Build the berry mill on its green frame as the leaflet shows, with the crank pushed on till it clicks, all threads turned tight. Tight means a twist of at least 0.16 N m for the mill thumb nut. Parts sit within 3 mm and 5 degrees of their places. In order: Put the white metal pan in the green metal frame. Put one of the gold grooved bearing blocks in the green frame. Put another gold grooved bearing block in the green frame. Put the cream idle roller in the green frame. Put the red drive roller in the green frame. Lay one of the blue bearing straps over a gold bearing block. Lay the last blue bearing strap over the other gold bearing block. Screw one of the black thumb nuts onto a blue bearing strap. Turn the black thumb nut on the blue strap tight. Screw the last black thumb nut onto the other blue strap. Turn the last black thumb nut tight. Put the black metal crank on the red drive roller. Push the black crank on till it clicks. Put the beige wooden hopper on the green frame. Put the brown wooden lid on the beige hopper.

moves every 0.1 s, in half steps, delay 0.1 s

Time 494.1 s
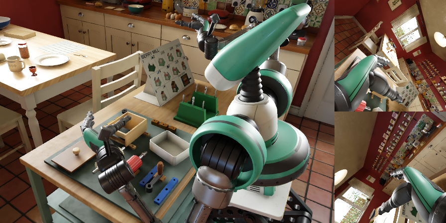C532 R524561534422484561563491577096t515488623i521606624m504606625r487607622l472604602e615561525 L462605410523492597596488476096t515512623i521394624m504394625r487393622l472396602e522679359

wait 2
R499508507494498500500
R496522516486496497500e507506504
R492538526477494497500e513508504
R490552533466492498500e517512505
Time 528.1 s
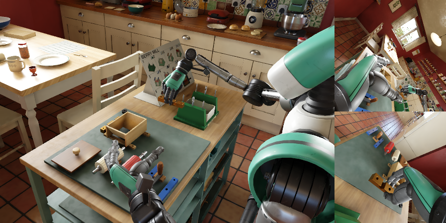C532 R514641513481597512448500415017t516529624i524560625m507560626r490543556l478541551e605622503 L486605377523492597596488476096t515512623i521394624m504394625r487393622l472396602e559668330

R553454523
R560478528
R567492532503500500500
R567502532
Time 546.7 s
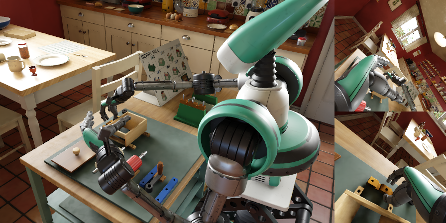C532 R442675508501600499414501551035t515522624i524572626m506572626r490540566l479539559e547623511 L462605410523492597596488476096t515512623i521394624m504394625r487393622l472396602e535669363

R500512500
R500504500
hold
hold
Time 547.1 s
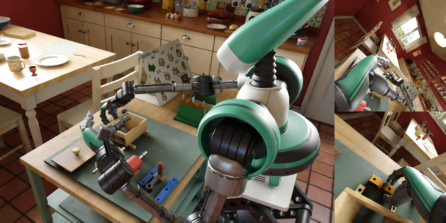C532 R441679508500600499414501551035t515522624i524572626m506572626r490540566l479539559e547624510 L462605410523492597596488476096t515512623i521394624m504394625r487393622l472396602e535669363

Rt500505500i499493500m500494500
hold
Ri500493499m500494499
Rt500504500i500493499m500494499
Rt500504500i500494500m500495500
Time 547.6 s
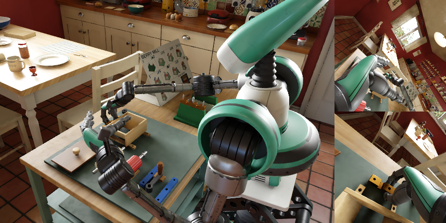C532 R441679508500600499414501551023t515527624i524565625m506565625r490540566l479539559e547624510 L462605410523492597596488476096t515512623i521394624m504394625r487393622l472396602e535669363

Rt500501500m500496500
Rt500501500i500499500m501500500
Rt501509498i499496498m500497498r500500499l500500499
Rt501517495i499493497m500494497r500500497l500500497
Rt502521493i498491496m499492496
R500494500r500500497
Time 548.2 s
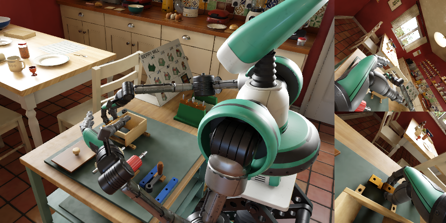C532 R441679508501600499414501551018t515529624i524561625m507562625r490540565l479539558e547624510 L462605410523492597596488476096t515512623i521394624m504394625r487393622l472396602e535669363

R500486500i498490497m499491497r500500497l501501498
R500470500i499489497l501501498
R500454500r500500497l501501498e499478513
R501448499r500500497l500500498
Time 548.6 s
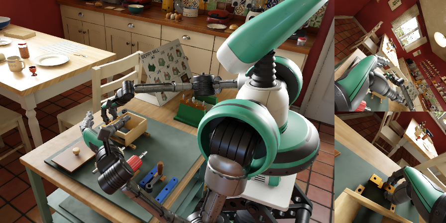C532 R441677508501600499414501551017t515530624i523562625m506562625r490540561l479540555e547623510 L462605410523492597596488476096t515512623i521394624m504394625r487393622l472396602e535669363

R501458499
R500474500r500501498l500500498
hold
hold
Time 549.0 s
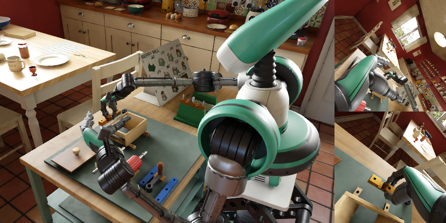C532 R442669508500600499414501551017t515530624i524561625m506562625r490540558l479540553e547620512 L462605410523492597596488476096t515512623i521394624m504394625r487393622l472396602e535669363

Rr499501499l500501499
R501496499
R503494503500502500500
R507490513500504500500r500501499l500501499
R516480530500508500500
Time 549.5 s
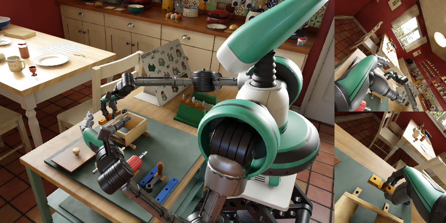C532 R442668508501600499414501551017t515530624i524561625m506562625r490541557l478541551e547620512 L462605410523492597596488476096t515512623i521394624m504394625r487393622l472396602e535669363

R526468551500514500500
R533458566500520500500
R540452579500524500500
R543450582500526500500e530478541
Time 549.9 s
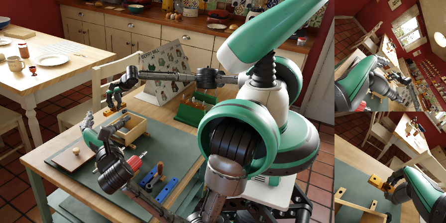C532 R448661522500600499422501562017t515530624i524561625m506562625r490542556l478542551e552618520 L462605410523492597596488476096t515512623i521394624m504394625r487393622l472396602e535669363

R543448584500526500500e530476538
R543448584501526499500e527476532
R543448584501526499500e526478528
R542452580501524499500e524478524
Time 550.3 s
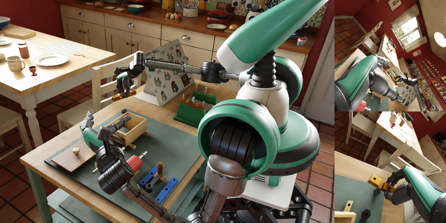C532 R456652538500600499433501575017t515530624i524561625m506562625r490542556l478542551e557614525 L462605410523492597596488476096t515512623i521394624m504394625r487393622l472396602e535669363

R538456573500522500500e520480520
R529462556500518500500e516484513
R520476537501512499500e509488508
R512484520501506499500
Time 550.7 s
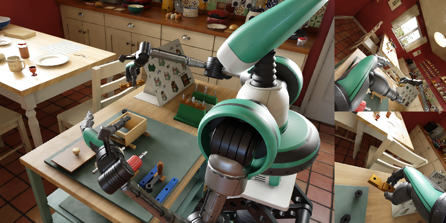C532 R463644551500600499445501583017t515530624i524561625m506562625r490542556l478542551e561611530 L462605410523492597596488476096t515512623i521394624m504394625r487393622l472396602e535669363

Rt501518494m500490495r500501499
hold
hold
hold
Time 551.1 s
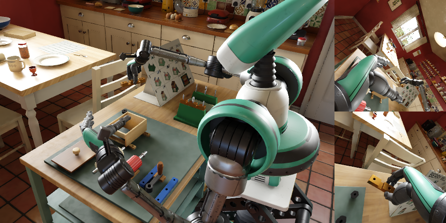C532 R464643553501600500446501584017t515529624i524561625m507561625r490543556l478542551e562609530 L462605410523492597596488476096t515512623i521394624m504394625r487393622l472396602e535669363

hold
R500498500
Re503496497 L501502499e509494503
R501498499e503490494 Le516486504
R501496499e503482491 Le521478507
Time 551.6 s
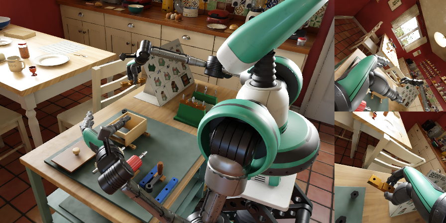C532 R464644553501600500446501584017t515529624i524561625m507561625r490543556l478542551e562609530 L462605410523492597596488476096t515512623i521394624m504394625r487393622l472396602e536668363

Re503478489 Le526472508
R501500499e504474487 Le528468508
Re504472484 Le530464510
Re503470483 Le531460508
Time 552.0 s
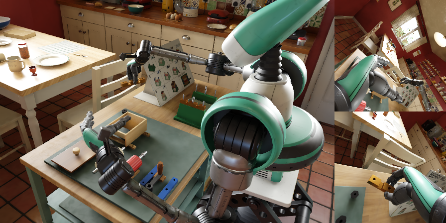C532 R464644553501600500446501584017t515529624i524561625m507561625r490543556l478542551e562605528 L462605410523492597597488477096t515512623i521394624m504394625r487393622l472396602e540663365

Re503468483 L500500500e530458507
Re503468483 Le527458507
R501498499e500468483 Le526458508
R500496500t502519494m499491496e500468483 L501498499e524458507
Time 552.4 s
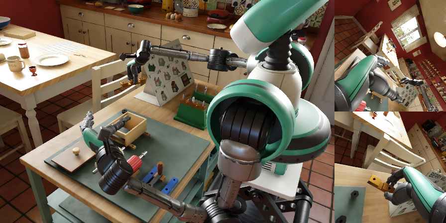C532 R464644553501600500446501584017t515529624i524561625m507561625r490543556l478542551e563599524 L462605410523492597597488477096t515512623i521394624m504394625r487393622l472396602e546655366

Re500470483 Le520460505
Re498474484 Le517466505
R501496499e500480489 L500500500e513472504
Re501486493 L500498500e510482501
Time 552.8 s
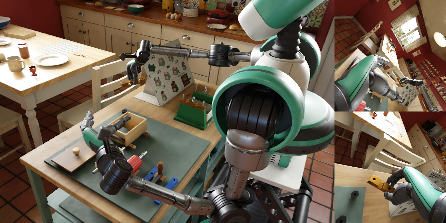C532 R464644553501600500446501584017t515529624i524561625m506561625r490543556l478542551e562592521 L462605410522492597597488477096t515512623i521394624m504394625r487393622l472396602e550647368

R500494500501500501500 Le504488501
R501496501
hold
hold
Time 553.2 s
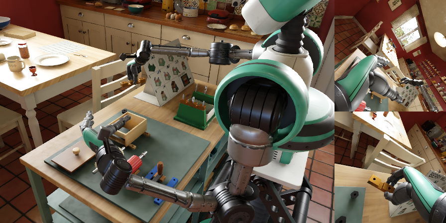C532 R464644553500600500446500584017t515529624i524561625m506561625r490543556l478542551e562590519 L462605410522492597597488477096t515512623i521394624m504394625r487393622l472396602e552644368

hold
hold
B499502500
B498508500
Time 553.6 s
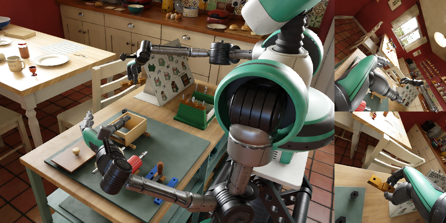C532 R464644553500600500446500584017t515529624i524561625m506561625r490543556l478542551e562590520 L462605410522492597597488477096t515512623i521394624m504394625r487393622l472396602e552644368

B495515500
R499492493500500500500 B492523500
B490531500
B488538500
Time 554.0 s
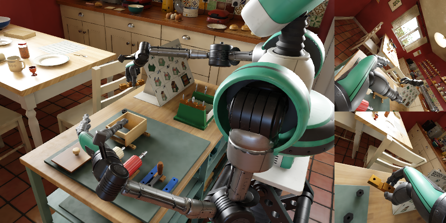C532 R462644547500600499446501584017t515529624i524561625m506561625r490543556l478542551e561590514 L460605403522492597597488477096t515512623i521394624m504394625r487393622l472396602e550644362

B487542500
B485545501
B484548501
B483550500
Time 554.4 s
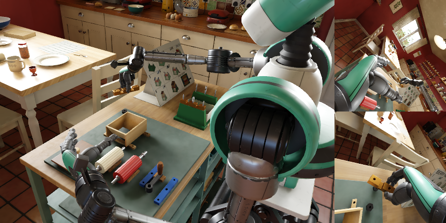C532 R458644527500600500446500584017t515529624i524561625m506561625r490543556l478542551e557590497 L456605384522492597597488477096t515512623i521394624m504394625r487393622l472396602e546644345

L503498497 B484551500
B484550500
B485548500
B486544500
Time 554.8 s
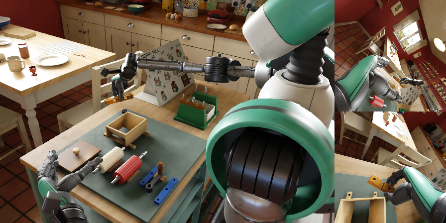C532 R453643505500600500446500584017t515529624i524561625m506561625r490543556l478542551e551590475 L451605362522492597597488477096t515512623i521394624m504394625r487393622l472396602e541644324

Rt503519495i498489496 B488538500
B489532500
B492526500
B494519501
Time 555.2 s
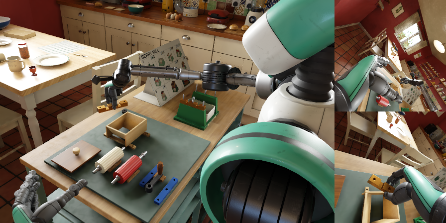C532 R449643488500600500446500584017t516529625i524561625m506561625r490543556l478542551e547590455 L447605345522492597597488477096t515512623i521394624m504394625r487393622l472396602e537644304

B497511500
hold
hold
hold
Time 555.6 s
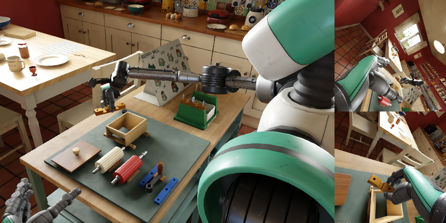C532 R448643486500600500446500584017t516529625i524561625m506561625r490543556l478542551e546590453 L446605342522492597597488477096t515512623i521394624m504394625r487393622l472396602e536644301

R501496501
hold
hold
hold
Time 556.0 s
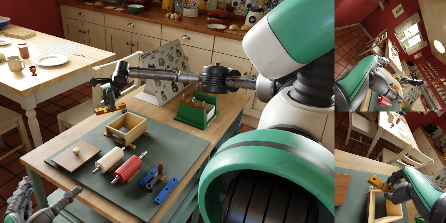C532 R448643486500600500446500584017t516529625i524561625m506561625r490543556l478542551e546590453 L446605343522492597597488477096t515512623i521394624m504394625r487393622l472396602e536644301

hold
R513496507500504500500
R526494517500508500500
R550492532500514500500
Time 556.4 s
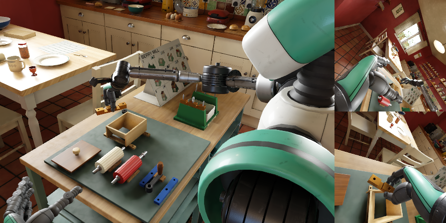C532 R450643488500600500448500586017t516529625i524561625m506561625r490543556l478542551e548591454 L446605343522492597597488477096t515512623i521394624m504394625r487393622l472396602e536644301

R573490546500520500500
R590490557500524500500
R595488563500526500500
R597490564500528500500e570494537
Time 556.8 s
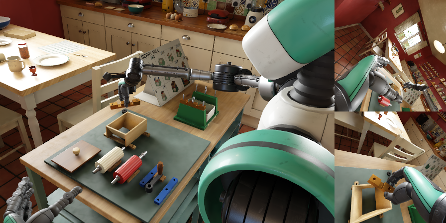C532 R464642497500600500461500592017t516529625i524561625m506561625r490543556l478542551e558592461 L446605343522492597597488477096t515512623i521394624m504394625r487393622l472396602e536644301

R597488564500528500500e568490533
R598488563500528497500e565492528
R598490563500528497500t501520493e562492522
R597488561500528500500e558490521
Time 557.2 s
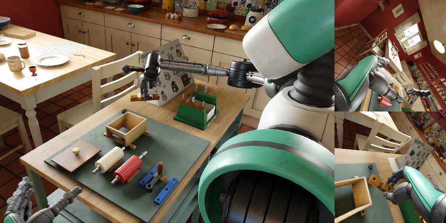C532 R487640512501600500483500598017t516529625i524561625m506561625r490543556l478542551e576591469 L446605343522492597597488477096t515512623i521394624m504394625r487393622l472396602e536644301

R598488563500528500500e560488516
R598490563500528500500e557488514
R597486564501528499500
R597488561501528499500
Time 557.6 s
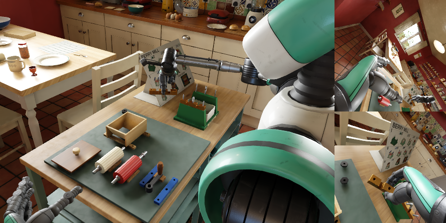C532 R505639524500600501500499600017t515529624i524561625m506561625r490543556l478542551e585589471 L446605343522492597597488477096t515512623i521394624m504394625r487393622l472396602e536644301

R597488561501528499500
R598488563500528500500
R598488563500528500500
R600488561500528500500
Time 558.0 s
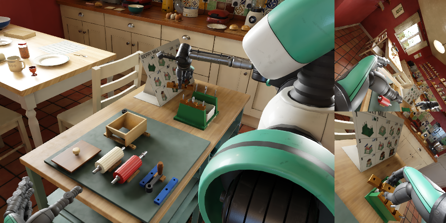C532 R528637539501600501523499597017t515529624i524561625m506561625r490543556l478542551e597586472 L446605343522492597597488477096t515512623i521394624m504394625r487393622l472396602e536644301

R597488561501528499500
R597488561501528499500
R594488558501528499500e516484501
R583490550501524499500
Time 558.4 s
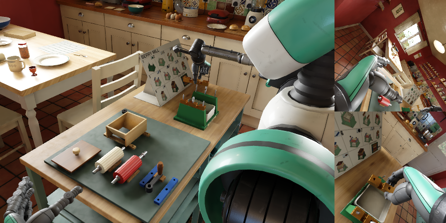C532 R546635550501600501540499592017t515529624i524561625m506561625r490543556l478542551e601584472 L446605343522492597597488477096t515512623i521394624m504394625r487393622l472396602e536644301

R563494539500518500500
R540504525500512500500
R523514514501508499500
R509524506
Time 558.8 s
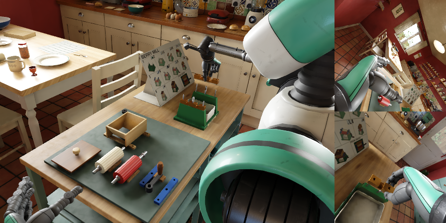C532 R558637558502600501551498586017t515529624i524561625m506561625r490543556l478542551e602583473 L446605343522492597597488477096t515512623i521394624m504394625r487393622l472396602e536644301

R501526501
R499516499
hold
hold
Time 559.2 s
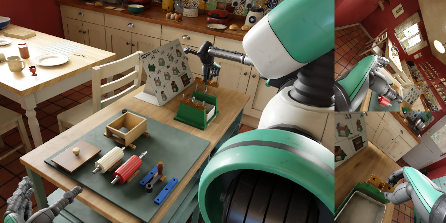C532 R558641558502600501551498586017t515529624i524561625m506561625r490543556l478542551e601584472 L446605343522492597597488477096t515512623i521394624m504394625r487393622l472396602e536644301

hold
hold
hold
R500494497
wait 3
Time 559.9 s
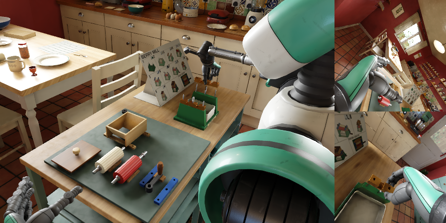C532 R558640558502600501551498586017t515529624i524561625m506561625r490543556l478542551e602584472 L446605343522492597597488477096t515512623i521394624m504394625r487393622l472396602e536644301

R500498500500500503500
R501500501497500506500
R504500501496500504500
R504502501496500504500
R500504500
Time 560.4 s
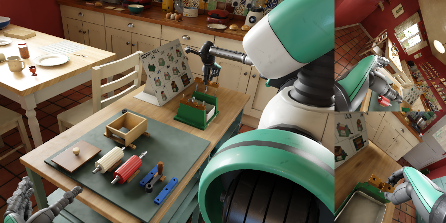C532 R559641558500600499551500586017t515529624i524561625m506561625r490543556l478542551e602584472 L446605343522492597597488477096t515512623i521394624m504394625r487393622l472396602e536644301

R500506500
R500504500
hold
hold
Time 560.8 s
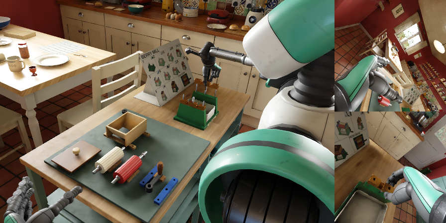C532 R558643559499600498551502586017t515529624i524561625m506561625r490543556l478542551e602585472 L446605343522492597597488477096t515512623i521394624m504394625r487393622l472396602e536644301

hold
R501498499499502501500
R501502499
R501508499499500501500
R500514500
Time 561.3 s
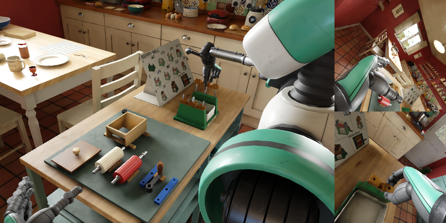C532 R559644559498600498552503585017t515529624i524561625m506561625r490543556l478542551e601585472 L446605343522492597597488477096t515512623i521394624m504394625r487393622l472396602e536644301

R500522500
R500532497
R500538497
R499540499
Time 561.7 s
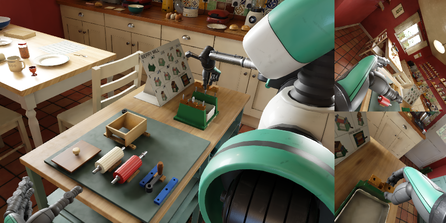C532 R559649559498600497552503585017t515529624i524561625m506561625r490543556l478542551e600587472 L446605343522492597597488477096t515512623i521394624m504394625r487393622l472396602e536644301

R500530500
R500518500
R501506499
R500500497
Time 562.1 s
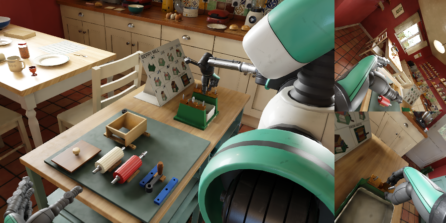C532 R559656559498600497552504585017t515529624i524561625m506561625r490543556l478542551e598590471 L446605343522492597597488477096t515512623i521394624m504394625r487393622l472396602e536644301

hold
Rt503519494
R500498500t502515496i499492497m500494498
Rt501505499i500497499m500498499
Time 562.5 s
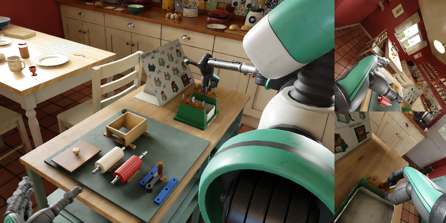C532 R559657559498600497552503585017t515529624i524561625m506561625r490543556l478542551e598590471 L446605343522492597597488477096t515512623i521394624m504394625r487393622l472396602e536644301

Rt500499500i500501500m500501500
Ri500502500m500501500
Rt500499500i500502500m500502500
Rt500498500i500502500m500502500
Rt500495500i500506500m500506500r500499501l500499501
Rt500490499i500512500m500511500r500499502
